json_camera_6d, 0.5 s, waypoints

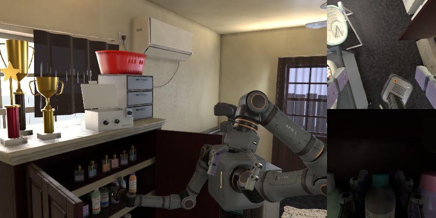R -357 460 1526, -76 -19 62, 64 -7 77, 47. L 173 195 667, -35 92 -17, -65 -10 76, 106. Camera 762, 1 -99 -11
{"right": {"position": [-0.357, 0.460, 1.526], "rotation": [0.102, -0.978, -0.180, 0.638, -0.074, 0.767], "gripper": 0.047}, "left": {"position": [0.173, 0.195, 0.667], "rotation": [-0.678, -0.376, -0.632, -0.647, -0.104, 0.755], "gripper": 0.106}}

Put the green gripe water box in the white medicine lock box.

{"right": {"position": [-0.360, 0.460, 1.527], "rotation": [0.098, -0.978, -0.182, 0.638, -0.079, 0.766], "gripper": 0.020}, "left": {"position": [0.173, 0.195, 0.666], "rotation": [-0.677, -0.377, -0.632, -0.647, -0.105, 0.755], "gripper": 0.106}}
